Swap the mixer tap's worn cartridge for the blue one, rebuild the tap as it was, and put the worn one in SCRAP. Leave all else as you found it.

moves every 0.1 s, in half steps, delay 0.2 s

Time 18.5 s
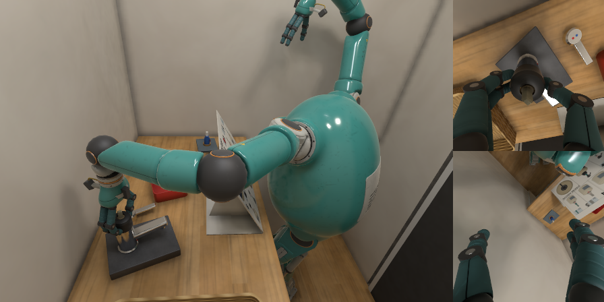C532 R568537526484598513437500423126t500425646i512574647m488574647e634524541 L433637376500600500529500596042t500530645i512470646m488470646e500569345

L500484500
L500486500e502508497
L500488500
L500492500
hold
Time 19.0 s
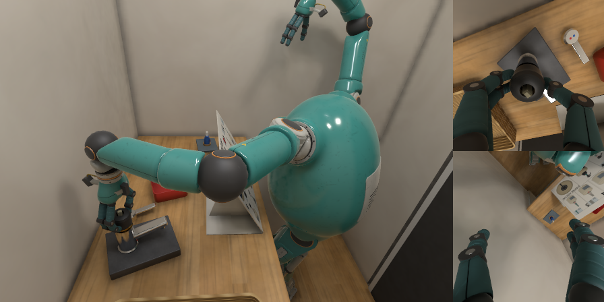C532 R569537526484598513437500423126t500425646i512574647m488574647e634524541 L433634376500600500529500596042t500529645i512470646m488470646e500569344

hold
L500494500500502500500
L500456500500510500500t500466486i500528491m500528491
L502418501500516500500t500471489i500523493m500524493
L510422511500516500500t500475491i500521494m500521494
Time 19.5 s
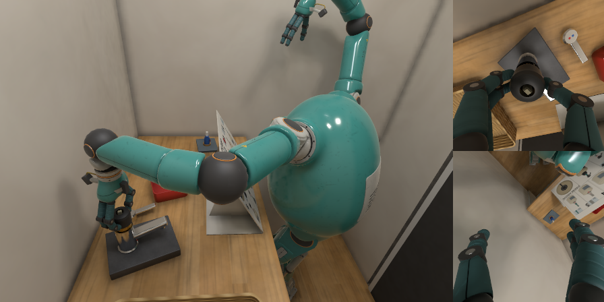C532 R568537527484598513437500423126t500425646i512574647m488574647e634524541 L433633376500600500530500596042t500529645i512470646m488470646e500569344

L520450525500514500500t500477493i500519495m500519495
L537484546500514500500t500479494i500517496m500518496
L553512565500518500500t500480495i500516496m500517496
L559534574500520500500t500481494i500515496m500516496e506510494
L562548574500520500500t500481495m500515497
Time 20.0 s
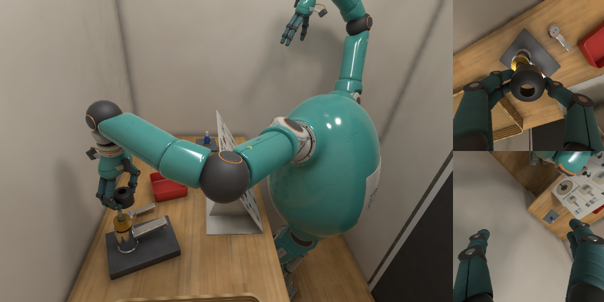C532 R568537526484598513437500423126t500425646i512574647m488574647e634524541 L436618379500600500541500591043t500530645i512470646m488470646e502569344

L560554573500520500500t500482495i500514497
L558558572501520498500m500514497
L557558573501520498500
L557560570501520498500
L555562569500520500500t500483496
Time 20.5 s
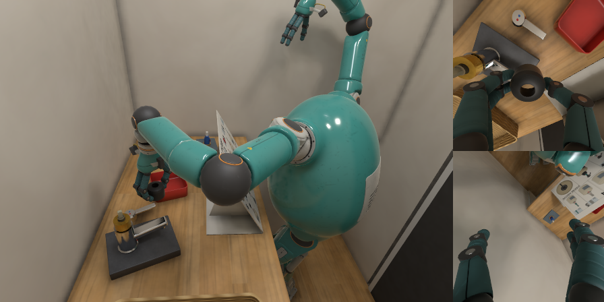C532 R569537526484598513437500423126t500425646i512574647m488574647e634524541 L453630401499600500559501581043t500531645i512470646m488470647e502569344

L551566564500520500500
L541576551501520498500i500513497
L528584535503520499500
L513586516502518501500
L505580503500516500500
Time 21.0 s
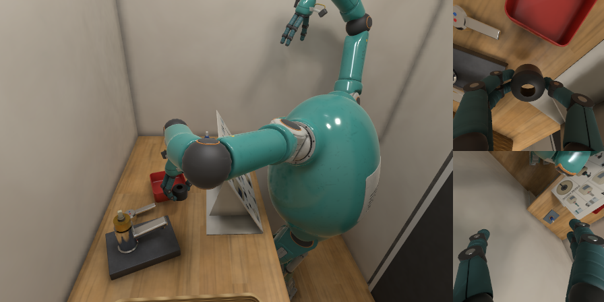C532 R568537526484598513437500423126t500425646i512574647m488574647e634524541 L466646417500600499572501570044t500531645i512470647m488470647e492566352

L500560500
L500536500502504501500t500487497i500510498m500510498
L500520500t500496499i500503499m500504499e495496508
L500510500t500501500i500499500m500499500
Lt500502500i500498500m500498500
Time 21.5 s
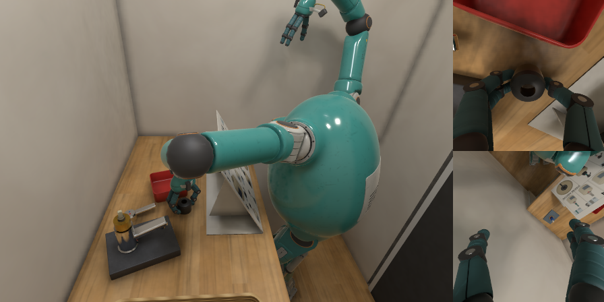C532 R568537527484598513437500423126t500425646i512574647m488574647e634524541 L469666420500600500580500560044t500531645i512470647m488470647e484568359

L498506499t500503500i500497500m500497500
Lt500504500i500496500m500496500
Lt500507500i500494500m500493500
Lt500505500i500494500m500493500
L500496500i500496500m500494500
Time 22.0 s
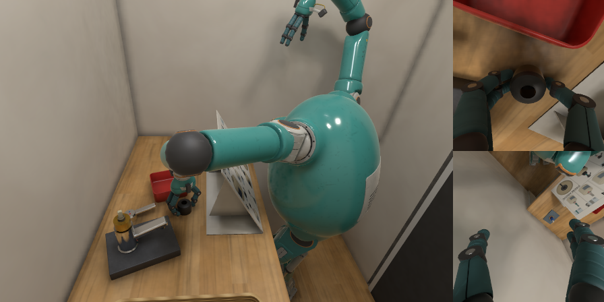C532 R568537527484598513437500423126t500425646i512574647m488574647e634524541 L469668420500600500581500559049t500534645i512467646m488468646e483567360

L500474500500506500500m500497500
L500448500500514500500m500500501
L501430498500518500500m500501500
L497422493500520500500t500497500i500503500m500504500
L480420475498524499500i500502500m500502500
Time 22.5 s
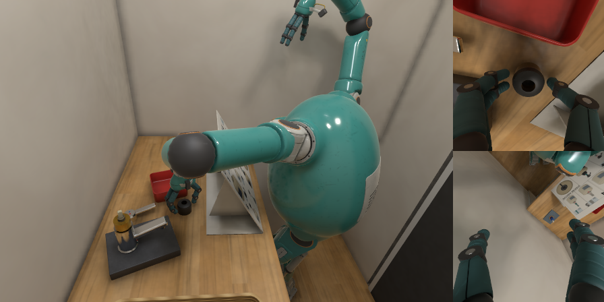C532 R568537527484598513437500423126t500425646i512574647m488574647e634524541 L469664420500600500582500557061t500539645i512462646m488460646e486567357

L464422457498526499500t500491499i500507499m500506499
L450428441500528500500t500498500i500502500m500502500
L445434431500528500500t500492499i500507499m500507499e538520467
L442436428500530500500t500503500i500499500m500500501
L442438428500530500500m500499500
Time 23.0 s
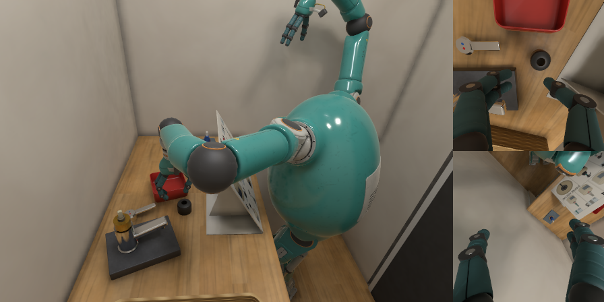C532 R568537527484598513437500423126t500425646i512574647m488574647e634524541 L463643414500600500592500538052t500534645i512466646m488465646e497567347

L440442427498530499500i500497501
L438444426498530499500
L436456422499528502500
L434468421499528502500
L442482428497526501500e487500508
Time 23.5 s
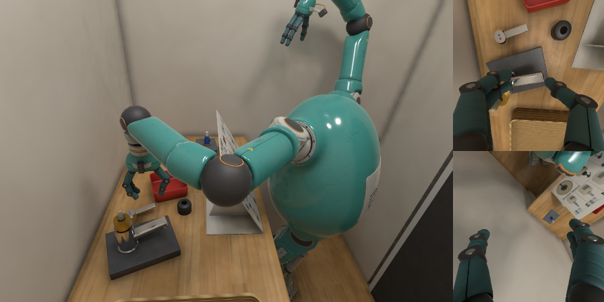C532 R568537527484598513437500423126t500425646i512574647m488574647e634524541 L446625392501600501600499509053t500536645i512465647m488465646e502570343

L453494443497520501500
L474500471499512502500
L492500490
hold
L500500500
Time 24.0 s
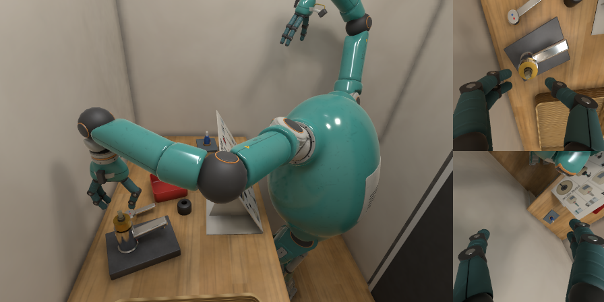C532 R568537526484598513437500423126t500425646i512574647m488574647e634524541 L433620376500600500599500490054t500536645i512465647m488465646e500569345

L499504502
L500524500
L503546499
L503560499
L503564499t500496501i500504500m500504500
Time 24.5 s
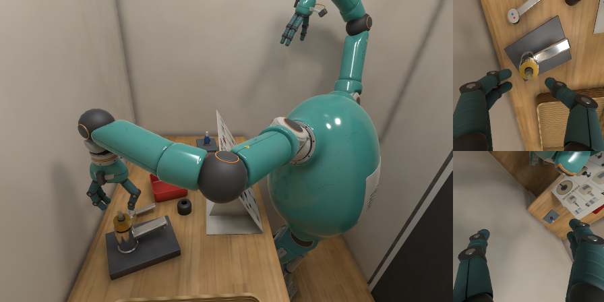C532 R568537527484598513437500423126t500425646i512574647m488574647e634524541 L432622376500600500599500489054t500536645i512465647m488465646e500569344

L500552500i500505500m500505500
L500536500t500495500i500505500
L500518500t500495500i500505500m500505500
Lt500495500i500505500m500505500
Lt500495500i500505500m500505500
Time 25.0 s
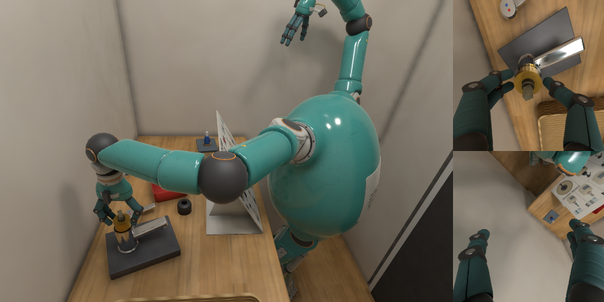C532 R568537526484598513437500423126t500425646i512574647m488574647e634524541 L433636375500600500599500489047t500533646i512468647m488468646e500569344

Lt500499500i500505500m500505500
Lt500491497i500507498m500506498
Lt500476491i500518494m500518495
Lt500462481i500528488m500528489
L500498500500496500500i500529488m500529489
L500498500500492500500t500469486i500524491m500524491
L500498500500484500500
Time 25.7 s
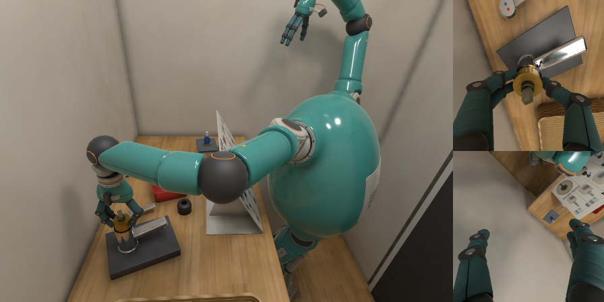C532 R568537527484598513437500423126t500425646i512574647m488574647e634524541 L433637375500600500599500489036t500527645i512475646m488473646e501569344

L500498500500478500500t500468485i500525491m500526491
L500498500500474500500t500466484i500527490m500528490e498506499
L500498500500472500500
L498498499500480500500
hold
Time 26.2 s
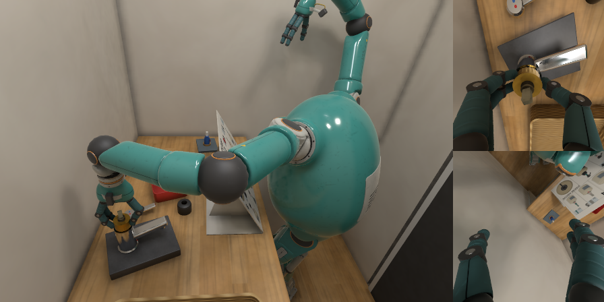C532 R568537526484598513437500423126t500425646i512574647m488574647e634524541 L433637376500600500600500505035t500526645i512475646m488474646e501570344

Lt500463481i500530488m500530488
hold
L500498500501492498500t500465482i500528489m500528489
L500498500501454498500t500470487i500523492m500524492
L500498500500412500500t500475490i500519494m500520494
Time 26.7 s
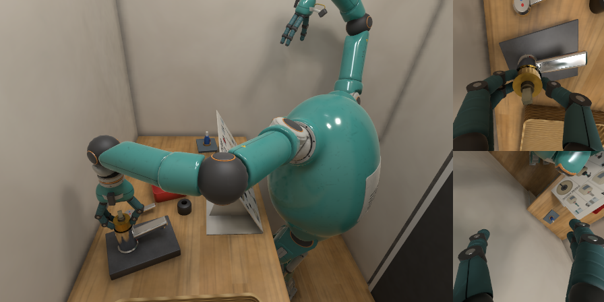C532 R568537527484598513437500423126t500425646i512574647m488574647e634524541 L433637376500600500599500514034t500526645i512475646m488474646e501570344

L499498502500392500500t500477492i500517495m500517495
L499498502501388498500t500480493i500516495m500516495e496502502
L499498502501388498500t500481494i500514496m500515496
L499498502500388500500t500482494m500514496
L499498502500386500500t500483494i500513496
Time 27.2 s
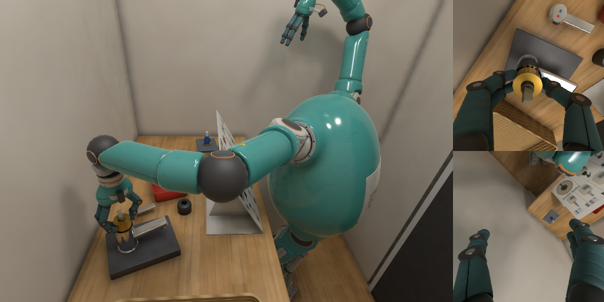C532 R568537526484598513437500423126t500425646i512574647m488574647e634524541 L433637376500600500571500570035t500526645i512475646m488473646e500569345

L499498502501386498500t500483495i500512497e497502501
L499498502501388498500t500484495m500513496
L499498502500388500500
L499498502500388500500
L499498502500386500500
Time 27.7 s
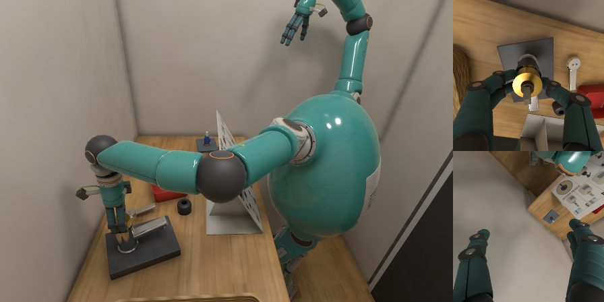C532 R568537526484598513437500423126t500425646i512574647m488574647e634523540 L432637375500600500465500594036t500527645i512474646m488473646e500569345

L499498502500388500500t500485496m500513497e500502500
L499498502500388500500
L499498502500388500500
L499498502500386500500
L499500502502386501500e501502498
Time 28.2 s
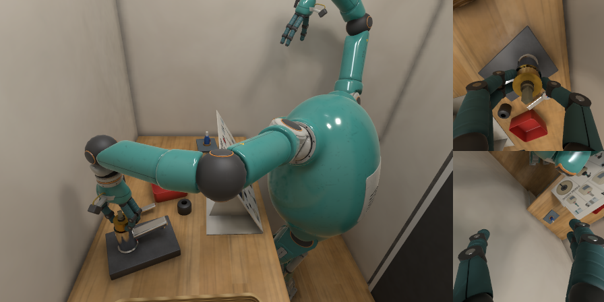C532 R568537526484598513437500423126t500425646i512574647m488574647e634524541 L432637375500600500402500518036t500527645i512474647m488473646e500568345

L499500502502388501500
L499498502500388500500
L499500502500386500500
L499500502500388500500e500502500
L499498502500390500500t500489497i500509498m500509498
